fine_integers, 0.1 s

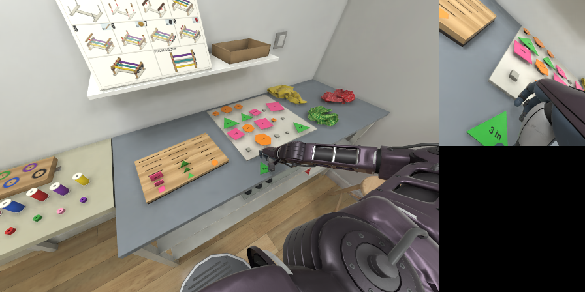R 369 -405 30, 0 0 -100, 99 -16 0, 38, tips 13 4 96, 12 74 97, 5 36 62, -8 33 55, -18 32 50. Base. Head -28 47. Camera 120 -41 564, 60 -32 -73, -47 -88 0
36937,-40491,2960,23896,20380,-48,3827,1281,438,9650,1243,7420,9689,503,3631,6230,-801,3342,5519,-1776,3246,4964,0,0,0,-4893,8188

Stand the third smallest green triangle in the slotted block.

36887,-40454,1627,23895,20381,-46,3808,1273,429,9648,1228,7478,9702,504,3633,6241,-809,3358,5533,-1744,3254,4918,-3,-16,0,-4909,8191
